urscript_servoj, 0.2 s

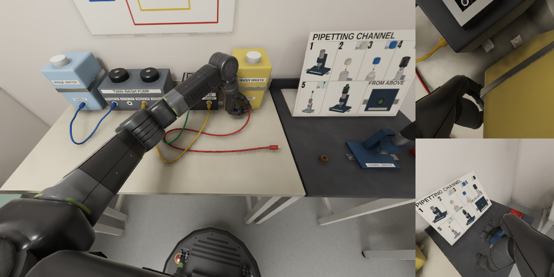R joints 129 81 -81 131 -102 95 -60, 428 -329 303, 49 42 -76, 52 -84 -13, 29, tips 15 25 125, 24 69 125, 7 69 126, -10 41 66, -22 39 59. L joints 76 8 -54 62 63 -87 146, 634 -36 48, 22 -82 -53, 8 -53 85, 5, tips 12 -37 124, 24 -58 126, 6 -54 125, -10 -43 56, -22 -42 51. Torso joints 206. Base. Head 12 46. Camera 134 14 482, 58 14 -80, 20 -98 -3
servoj([2.2434, 1.4078, -1.4207, 2.2792, -1.7827, 1.6526, -1.0492]) # right
rq_move(177) # right
set_thumb([0.015, 0.025, 0.125]) # right
set_index([0.024, 0.069, 0.125]) # right
set_middle([0.007, 0.069, 0.126]) # right
set_ring([-0.010, 0.041, 0.066]) # right
set_little([-0.022, 0.039, 0.059]) # right
servoj([1.3185, 0.1317, -0.9347, 1.0768, 1.1066, -1.5213, 2.5417]) # left
rq_move(243) # left
set_thumb([0.012, -0.037, 0.124]) # left
set_index([0.024, -0.058, 0.126]) # left
set_middle([0.006, -0.054, 0.125]) # left
set_ring([-0.010, -0.043, 0.056]) # left
set_little([-0.022, -0.042, 0.051]) # left
set_torso([0.206])
set_base([0.000, 0.000, 0.0000])
set_head([0.2011, 0.8003])

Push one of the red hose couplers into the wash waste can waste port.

servoj([2.2420, 1.4063, -1.4219, 2.2774, -1.7839, 1.6514, -1.0493]) # right
rq_move(176) # right
set_thumb([0.015, 0.024, 0.125]) # right
set_middle([0.006, 0.069, 0.125]) # right
set_little([-0.021, 0.040, 0.059]) # right
servoj([1.3246, 0.1277, -0.9330, 1.0588, 1.1036, -1.5146, 2.5348]) # left
rq_move(255) # left
set_thumb([0.019, -0.065, 0.112]) # left
set_index([0.021, -0.042, 0.120]) # left
set_middle([0.005, -0.042, 0.119]) # left
set_base([0.000, 0.000, 0.0003])
